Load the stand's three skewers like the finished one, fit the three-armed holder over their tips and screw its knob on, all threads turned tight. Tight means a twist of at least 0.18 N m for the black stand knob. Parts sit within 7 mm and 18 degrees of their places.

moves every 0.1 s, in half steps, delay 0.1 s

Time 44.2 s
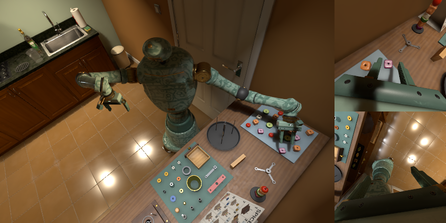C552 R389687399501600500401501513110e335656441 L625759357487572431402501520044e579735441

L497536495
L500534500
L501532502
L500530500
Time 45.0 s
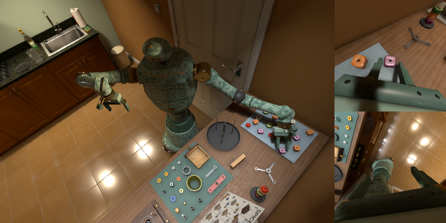C552 R389687398501600500401501513110e335656441 L624773355491571430401502515042e574741440

hold
L501498502500500500497
L501498502
L501500502500500500497
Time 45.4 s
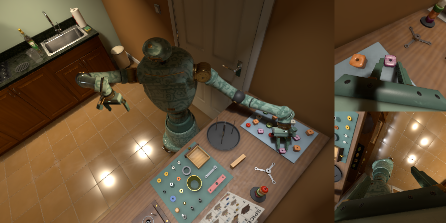C552 R389687398501600500401501513110e335656441 L624774355491571430401502515035e574741440

hold
L498498501500500500497
hold
L500500500500500500497
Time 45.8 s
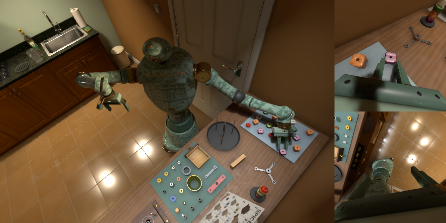C552 R389687398501600500401501513110e335656441 L624774355491571430401502515029e574741440

hold
L500498500500500500497
hold
L501498502500500500521
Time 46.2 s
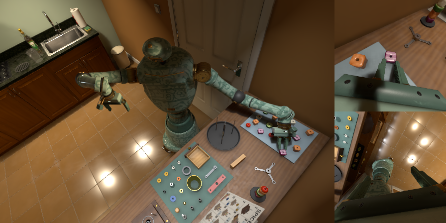C552 R389687398501600500401501513110e335656441 L624774355491571430401502515023e574741440

hold
L500500500
hold
hold
hold
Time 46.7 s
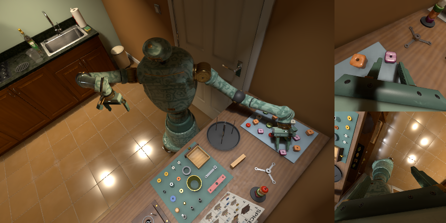C552 R389687398501600500401501513110e335656441 L624774355491571430401502515044e574741440

L498494501
L498478501
L499460503
L501452502
L500450500
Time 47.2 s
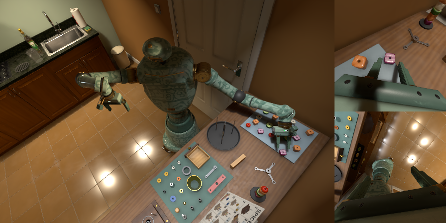C552 R389687398501600500401501513110e335656441 L624770355491571430401502515044e575740441

L498452501e508488498
L498452501
L498458501
L501466502
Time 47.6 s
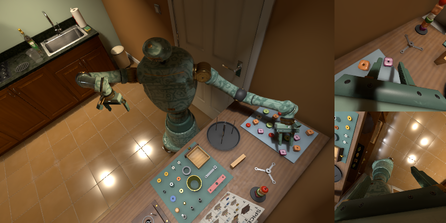C552 R389687398501600500401501513110e335656441 L624760355491571430401502515044e577737441

L501480502
L500492500
hold
hold
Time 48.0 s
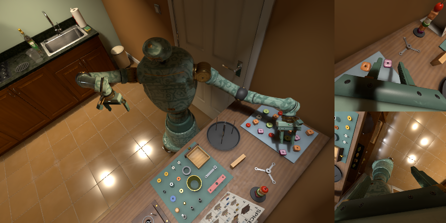C552 R389687399501600500401501513110e335656441 L624755355491571430401502515044e578736441

hold
L499514494501496502500
L499530485501492502500
L499546476501490502500
L502552472501488502500
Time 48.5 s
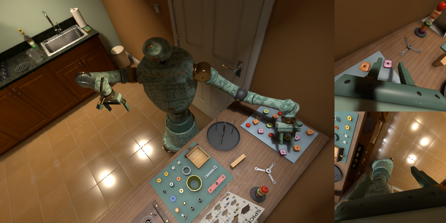C552 R389687399501600500401501513110e335656441 L624759354492571430401501512044e578737441

L502546477502490504500
L501532484501492502500
L500516491
hold
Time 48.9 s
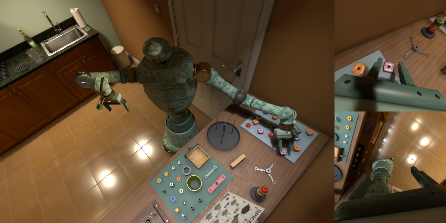C552 R389687398501600500401501513110e335656441 L624767349495572431400499506044e575738437

hold
L499500503
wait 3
L498510501
L499520503
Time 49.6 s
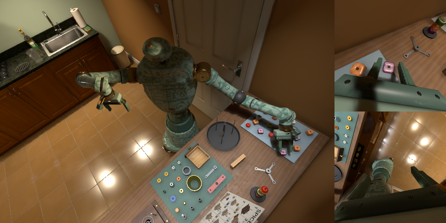C552 R389687398501600500401501513110e335656441 L624769349496572431400500505044e575739437

L499528503
L501526502
L500524500
L500520500500500500497
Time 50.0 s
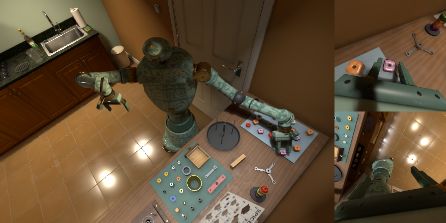C552 R389687398501600500401501513110e335656441 L623774349496572431400499505044e573740437

L500512500500500500496
L500506500500500500497
hold
L501500502500500500497
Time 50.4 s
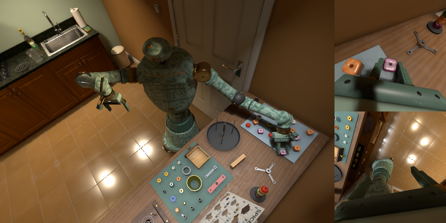C552 R389687398501600500401501513110e335656441 L623777349496572431400499505038e573740436

hold
L501498502500500500497
hold
hold
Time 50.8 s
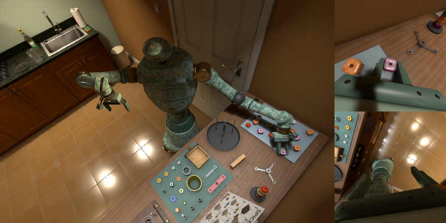C552 R389687398501600500401501513110e335656441 L624777349496572431400499505033e573740436

L500500500500500500497
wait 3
L498476501
L495450503
L479426513500504500500e507500519
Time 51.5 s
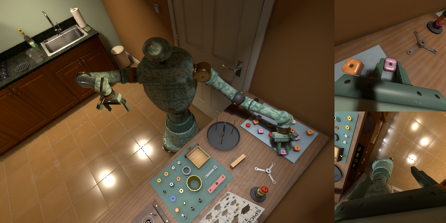C552 R389687398501600500401501513110e335656441 L623776349496572431400499505032e573740436

L459418525501508502500e506504529
L437420539503514501500
L422428549502518499500
L411434554500522500500
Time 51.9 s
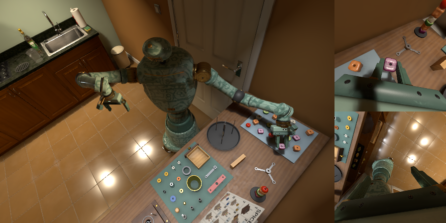C552 R389687398501600500401501513110e335656441 L618762352494572431400499508032e575741443

L407438556501524502500
L407444556499524503500e505500554
L405444557499526503500e506496551
L404446558499528503500e507490550
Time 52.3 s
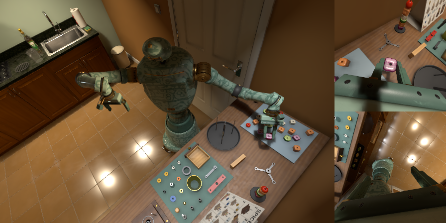C552 R389687399501600500401501513110e335656441 L598746365483572433403500524032e575742455

L405448560499530503500e509484549
L403454560499532503500e508484547
L401456561499532503500e508482543
L402462559501532502500e508482538
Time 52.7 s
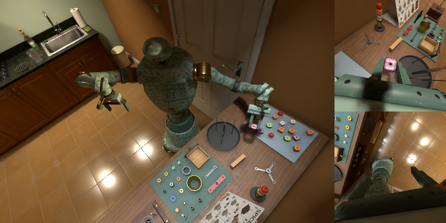C552 R389687399501600500401501513110e335656441 L582737375472571436408500540032e577740466

L406468554501532502500e508482529
L423480543501528502500
L447492529502520499500
L471498514
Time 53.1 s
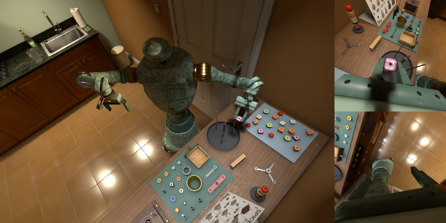C552 R389687399501600500401501513110e335656441 L562729386459571443419499558032e578736472

L489500505501504502500
hold
hold
L500498500
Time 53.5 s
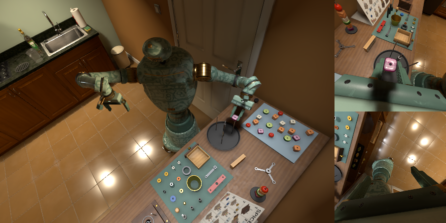C552 R389687399501600500401501513110e335656441 L557729389455572447423499563032e578736473

hold
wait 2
L504506500
L509516500
L507524501
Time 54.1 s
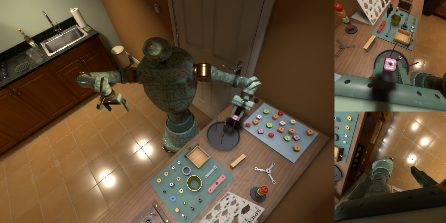C552 R389687399501600500401501513110e335656441 L557730389455572447423499563032e578736473

L503530501
L500548500e464538505
L500568500
L500588500
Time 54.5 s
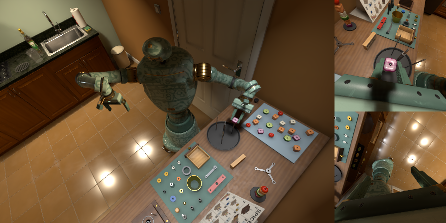C552 R389687399501600500401501513110e335656441 L558738389455571447423499564032e573741474

L501600502e423562508
L501604502
L500602500499498498500
L500596500e423544494
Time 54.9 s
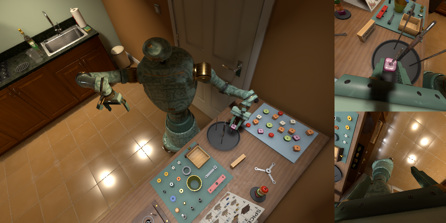C552 R389687399501600500401501513110e335656441 L558760389454571447423498564032e558753476

L503580501e434534489
L503558501e454522490
L503540501502500499514e470512493
L503520501e487506496
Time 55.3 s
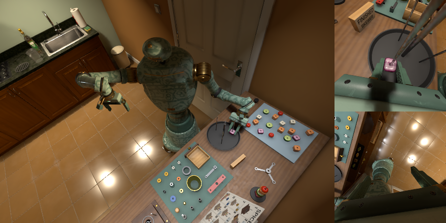C552 R389687399501600500401501513110e335656441 L557775389455571447423499564032e544761474

Le496502500
hold
hold
L500500500
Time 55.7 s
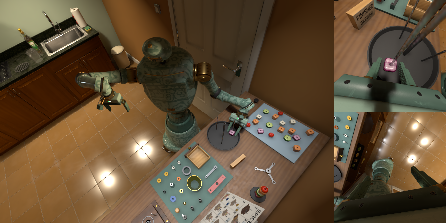C552 R389687399501600500401501513110e335656441 L558777389455572447423499564047e543761473

hold
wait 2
L508482512
L516466523500498500500
L525452532500492500500
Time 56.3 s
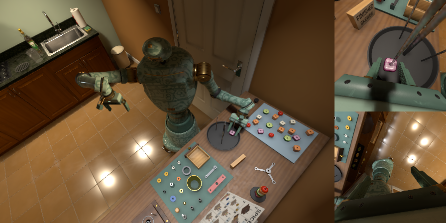C552 R389687398501600500401501513110e335656441 L558776390455572447423499564047e544761474

L530448532502484499500
L531456520504474498500e512486523
L528468506505466497504e498498510
L527474495505462497500e496502502
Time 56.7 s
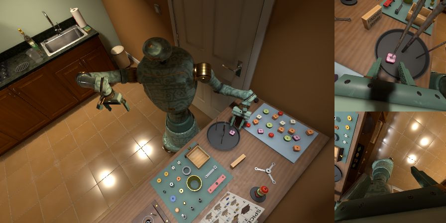C552 R389687399501600500401501513110e335656441 L564766396462573443416499555047e549756481

L527474491505462497500e505500497
L529472487504462498500e512498492
L532472484504464498500e516496487
L535472480504464500500e522494482
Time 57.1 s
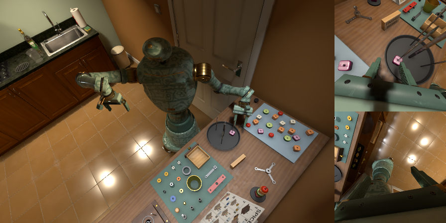C552 R389687399501600500401501513110e335656441 L569761394478576439406499533051e550756481

L536470477504462500500
L537472477504462500500
L538470474504462500500
L540472473503464501500e540484468
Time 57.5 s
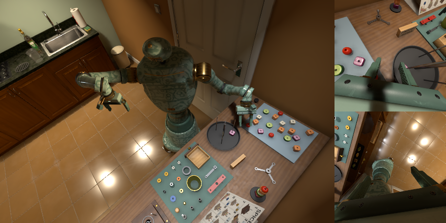C552 R389687399501600500401501513110e335656441 L578754389498578438400499502051e556754477

L542470472503464501500e540482464
L541472470504462500500e544476462
L541472470504462500500e548470462
L540472468503464501500e547466460
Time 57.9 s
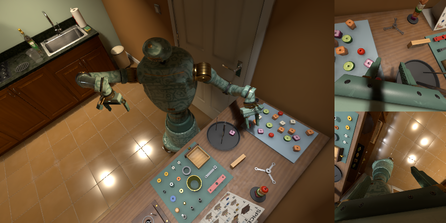C552 R389687398501600500401501513110e335656441 L586748383514580442403499476051e565750469

L542472468504464503500e548460458
L543472469504462503500e545456457
L543472469504462503500
L543472469504462503500
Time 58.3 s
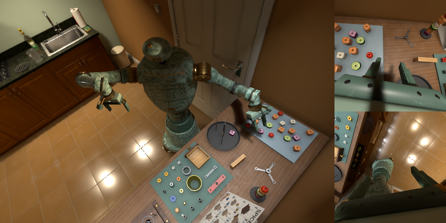C552 R389687399501600500401501513110e335656441 L595743377527582450413499451051e575742461

L543472469504462503500
L542474472504464503500
L540474473502464504500
L541474475503462505500
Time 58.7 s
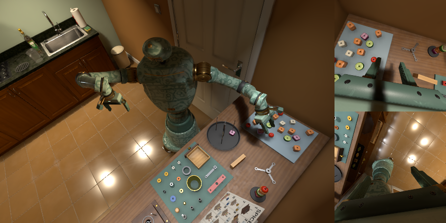C552 R389687398501600500401501513110e334656441 L604737370538584462429500429051e584730452

L540476477503462505500e525438461
L537480481503466505500
L533480486503468505500
L526484489502476504500
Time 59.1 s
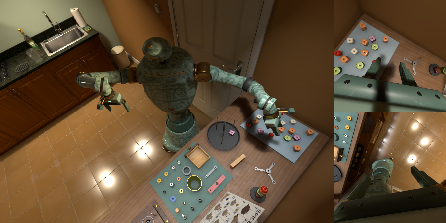C552 R389687398501600500401501513110e334656441 L613733365544586475451499413051e590716444

L517488494501482502500
L508494498
hold
hold
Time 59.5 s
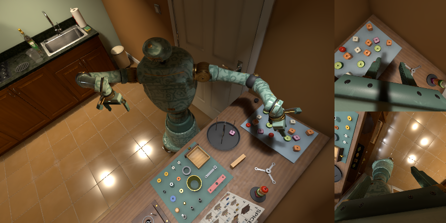C552 R389687398501600500401501513110e335656441 L617730363546587482464500407051e592707441

B497502495
B490507481
B481514463
B475520449
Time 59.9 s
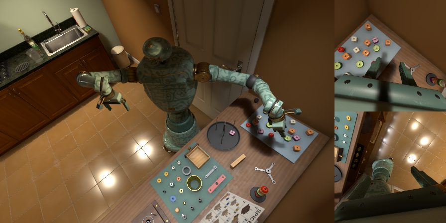C552 R388688401501600501401501515110e335656445 L615730361545587481461500408051e593707440

B473522446
B475520450
B481514464
L499500498 B491506483
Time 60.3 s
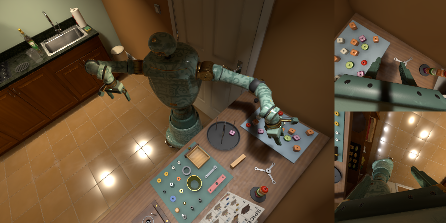C552 R388687422501600500404501530110e341656473 L607730349542587474448500414051e595707430

hold
hold
hold
hold
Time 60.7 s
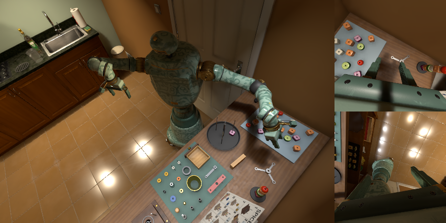C552 R388688426501600500405501532110e343656479 L604730347541587473446500416051e595707428

hold
hold
hold
L515506512501492502500
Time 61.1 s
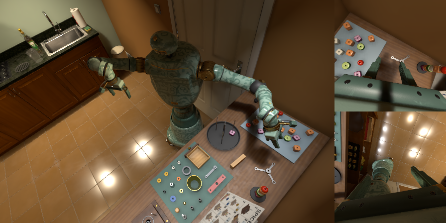C552 R388687426501600500405501532110e343656478 L604730347541587473446500416051e595707428

L534512528501484502500
L554522544502476504500
L568528555502468504500
L576532562502464504500
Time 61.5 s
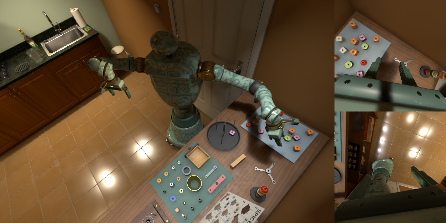C552 R388687426501600500405501532110e343656478 L610733352542588478454499411051e595712430

L580532565504462504500
L581532567503462505500
L580532565503462505500
L577532564502462504500
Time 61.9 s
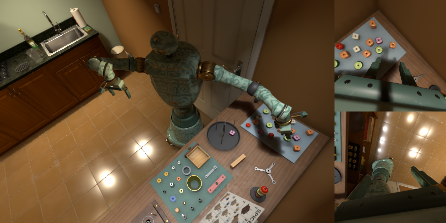C552 R388687426501600500405501532110e343656478 L626740365542590491479500402051e594719436

L570528559502466504500
L555522546501474502500
L538514530501482502500
L519506515500490500500
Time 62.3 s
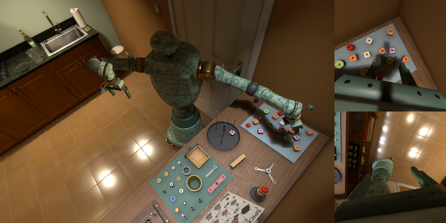C552 R388687426501600500405501532110e343656478 L640746377540592501502501400051e594722439

L507500505
hold
hold
hold
L516510501502500495497
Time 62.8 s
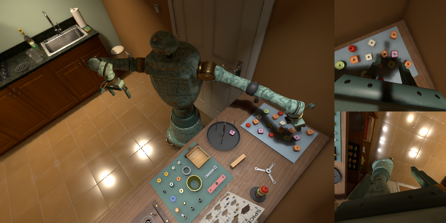C552 R388687426501600500405501532110e343656478 L643747379540592503506501400051e594722439

L535522502502500490496
L554536504501500484497
L569546503502500477500
L578554503502500472500
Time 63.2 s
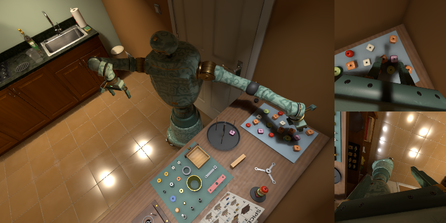C552 R388687426501600500405501532110e343656478 L649751379546589504507501400045e594722440

L582554503502500472500
L579552505500500473500
L572548506501500475500
L555536503499500480500
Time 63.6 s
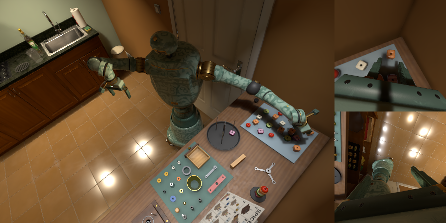C552 R388687426501600500405501532110e343656478 L666762380562579506507502400045e595720439

L537522502500500487500
L521512501
hold
hold
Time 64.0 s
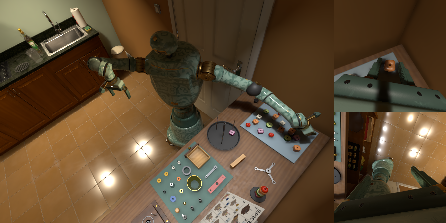C552 R388687426501600500405501532110e343656478 L674768381569572507508502400045e594719435

hold
hold
L503496501499500498500
L504496500
L504508500
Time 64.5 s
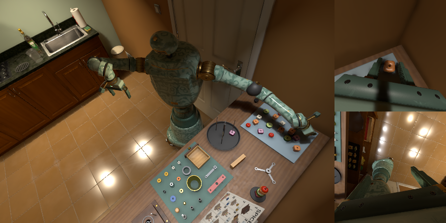C552 R388687426501600500405501532110e343656478 L675768381570571506507502400045e594719435

L502522499
L500528500
L500526500500500500497
L501518502500500500496
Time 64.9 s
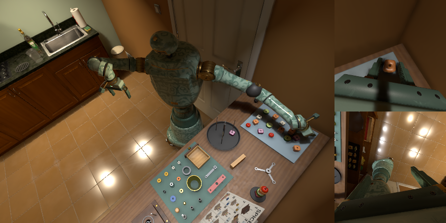C552 R388687426501600500405501532110e343656478 L675772381570571506507502400045e594719434

L500508500
L500502500500500500497
hold
L500498500500500500497
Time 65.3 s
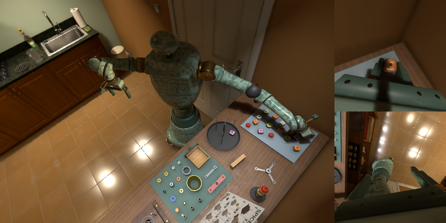C552 R388687426501600500405501532110e343656478 L675774381570571507507502400038e593720433

hold
L501498502500500500497
hold
L500500500500500500497
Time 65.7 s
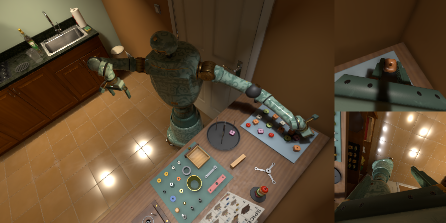C552 R388687426501600500405501532110e343656478 L675774381570571507507502400032e593720433

hold
hold
L498476501
L496450500498502501500e518480527
